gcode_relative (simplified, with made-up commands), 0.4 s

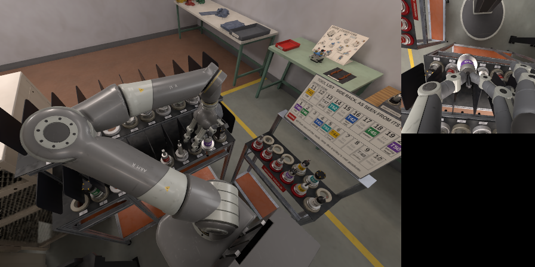R 319 -204 1266, 0 0 -100, 10 99 0, 3, tips 0 -14 175, 30 95 177, 0 12 177, -30 97 176. Base. Head -40 52. Camera -1 107 1842, 47 -40 -79, -64 -77 0

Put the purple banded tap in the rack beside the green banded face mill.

G91 G1 X14.9 Y79.0 Z-0.4 A0.1 B-0.3 C10.3 S0.0
